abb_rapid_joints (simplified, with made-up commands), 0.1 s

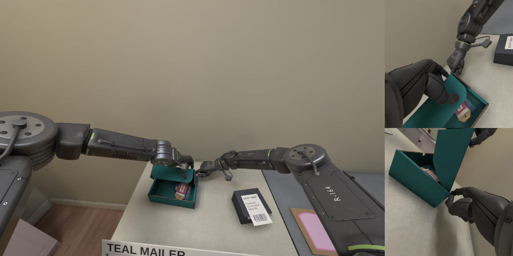R joints 83 31 -128 68 1 30 75, 572 -110 839, 7 23 -97, 28 93 24, 0, tips 28 66 79, 24 93 102, 5 34 54, -8 32 49, -18 32 46. L joints 108 21 -126 102 73 -27 66, 504 -30 972, -17 -16 -97, -83 55 5, 28, tips 12 -12 104, 12 -68 105, 5 -37 62, -8 -34 55, -18 -33 50. Torso joints 762. Base. Camera 144 -10 1451, 83 -8 -56, -10 -100 0
T_ROB_R: MoveAbsJ [83.5,31.1,-128.0,68.2,1.4,29.6,74.9], v10, fine, tool0;
T_ROB_R: g_MoveTo 0.0;
T_ROB_R: Set_thumb [27.7,65.6,79.0];
T_ROB_R: Set_index [24.2,92.7,102.0];
T_ROB_R: Set_middle [4.7,34.1,53.6];
T_ROB_R: Set_ring [-8.1,31.8,49.5];
T_ROB_R: Set_little [-18.4,31.7,46.1];
T_ROB_L: MoveAbsJ [107.5,20.5,-125.8,102.4,73.4,-27.1,66.2], v10, fine, tool0;
T_ROB_L: g_MoveTo 27.6;
T_ROB_L: Set_thumb [11.7,-12.1,104.2];
T_ROB_L: Set_index [12.3,-67.6,105.4];
T_ROB_L: Set_middle [4.8,-36.8,62.0];
T_ROB_L: Set_ring [-7.9,-33.9,55.2];
T_ROB_L: Set_little [-17.7,-32.7,49.7];
Set_torso [761.9];
Set_base [0.0,0.0,0.0];

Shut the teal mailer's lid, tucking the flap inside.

T_ROB_R: MoveAbsJ [83.6,31.1,-128.1,68.4,1.4,29.4,75.0], v10, fine, tool0;
T_ROB_R: Set_thumb [28.2,65.7,78.5];
T_ROB_R: Set_index [24.6,92.3,102.3];
T_ROB_R: Set_middle [4.7,34.1,53.5];
T_ROB_R: Set_ring [-8.1,31.7,49.7];
T_ROB_R: Set_little [-18.2,31.7,46.1];
T_ROB_L: MoveAbsJ [103.6,24.3,-123.3,106.7,56.6,-28.6,76.8], v200, fine, tool0;
T_ROB_L: g_MoveTo 16.7;
T_ROB_L: Set_thumb [13.7,-21.1,103.2];
T_ROB_L: Set_index [13.3,-60.6,104.4];
T_ROB_L: Set_middle [4.8,-36.8,60.0];
T_ROB_L: Set_ring [-7.9,-33.9,53.2];
T_ROB_L: Set_little [-17.7,-32.7,48.7];
